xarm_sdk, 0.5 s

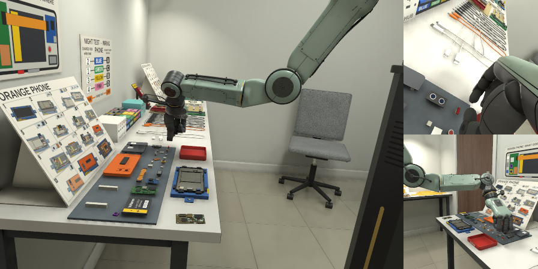R 575 316 44, 0 0 -100, 82 -57 0, 3, tips 22 41 129, 24 73 131, 8 52 90, -14 49 79. Base. Camera -387 771 376, 82 -50 -27, -50 -86 8
arm.set_servo_cartesian([574.8, 315.8, 44.2, -179.9, 0.2, 55.4])
arm.set_gripper_position(21)
arm.move_thumb(22.1, 40.6, 128.7)
arm.move_index(23.8, 72.7, 131.1)
arm.move_middle(8.3, 52.3, 89.6)
arm.move_ring(-13.5, 48.8, 79.3)
base.move(0.0, 0.0, 0.0)

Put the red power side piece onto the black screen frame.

arm.set_servo_cartesian([576.6, 319.7, 14.6, -179.9, 0.2, 53.9])
arm.move_thumb(22.2, 39.9, 128.7)
arm.move_index(23.5, 72.5, 131.0)
arm.move_middle(8.2, 52.7, 89.1)
arm.move_ring(-13.6, 48.3, 79.0)
